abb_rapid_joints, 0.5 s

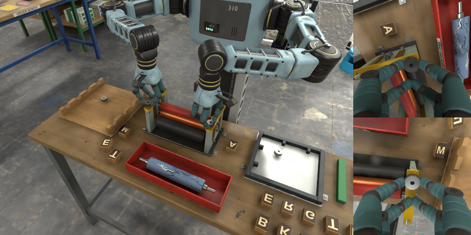R joints 87 33 -84 94 -92 95 -37, 491 -114 963, 0 0 -100, 13 -99 0, 19, tips 18 -17 130, 19 18 131, -19 5 127, -19 -6 127. L joints 83 29 -78 90 -97 99 44, 502 99 962, 0 0 -100, 96 -28 0, 19, tips 19 16 131, 19 -19 131, -19 -6 127, -19 5 127. Torso joints 679. Base. Camera 1025 273 1469, -65 -35 -67, -46 89 -1
T_ROB_R: MoveAbsJ [87.4,33.4,-83.7,94.3,-92.2,95.0,-37.0], vmax, fine, tool0;
T_ROB_R: g_MoveTo 18.9;
T_ROB_R: Set_thumb [18.3,-17.0,130.4];
T_ROB_R: Set_index [18.6,18.1,131.0];
T_ROB_R: Set_middle [-18.6,5.4,126.7];
T_ROB_R: Set_ring [-18.6,-5.9,126.5];
T_ROB_L: MoveAbsJ [82.8,29.0,-77.8,89.8,-96.7,98.6,43.6], vmax, fine, tool0;
T_ROB_L: g_MoveTo 19.1;
T_ROB_L: Set_thumb [18.8,16.5,130.9];
T_ROB_L: Set_index [18.6,-18.8,130.9];
T_ROB_L: Set_middle [-18.6,-6.4,126.5];
T_ROB_L: Set_ring [-18.6,4.8,126.6];
Set_torso [678.6];
Set_base [0.0,0.0,0.0];

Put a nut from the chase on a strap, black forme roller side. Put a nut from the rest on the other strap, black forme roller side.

T_ROB_R: MoveAbsJ [86.6,28.4,-82.6,88.5,-93.1,95.6,38.2], vmax, fine, tool0;
T_ROB_R: g_MoveTo 4.4;
T_ROB_R: Set_thumb [18.5,-1.2,124.2];
T_ROB_R: Set_index [18.6,-7.8,119.0];
T_ROB_R: Set_middle [-18.6,-6.6,120.5];
T_ROB_R: Set_ring [-18.6,6.1,120.4];
T_ROB_L: MoveAbsJ [83.5,33.6,-79.1,95.3,-95.0,97.6,-28.8], vmax, fine, tool0;
T_ROB_L: g_MoveTo 4.2;
T_ROB_L: Set_thumb [18.5,0.9,124.6];
T_ROB_L: Set_index [18.6,6.9,119.9];
T_ROB_L: Set_middle [-18.6,5.4,120.8];
T_ROB_L: Set_ring [-18.6,-6.3,120.9];
Set_base [0.1,0.0,0.0];
